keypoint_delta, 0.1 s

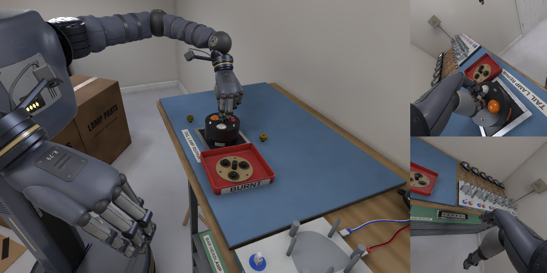R -132 289 195, 0 100 0, 98 0 -18, 96, tips 15 -12 123, 21 106 124, 4 106 125, -13 107 122, -28 104 102. L 59 392 651, 0 100 -5, -24 5 97, 6, tips 15 -35 124, 25 -56 125, 6 -57 125, -10 -43 56, -22 -42 51. Base. Camera 497, 1 59 81, 100 -1 0

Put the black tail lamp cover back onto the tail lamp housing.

R500500500 L499502500502499493500500505t502480493i497512495m500510495r500500500l501501501 B500500500
